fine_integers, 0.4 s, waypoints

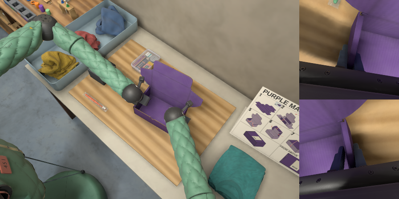R 809 -234 48, 45 12 -89, 21 -98 -2, 22. L 751 -22 40, 41 9 -91, 22 -98 0, 9. Base. Camera 376 -477 1108, 32 35 -88, 72 -69 -1
80855,-23443,4808,-29680,-3092,-7284,2185,75091,-2221,3951,-30017,-3353,-6691,898,0,0,0

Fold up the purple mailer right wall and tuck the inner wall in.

81178,-23885,1075,-29894,-3065,-7235,1264,75132,-2116,3506,-29830,-3225,-7143,14,0,4,-3
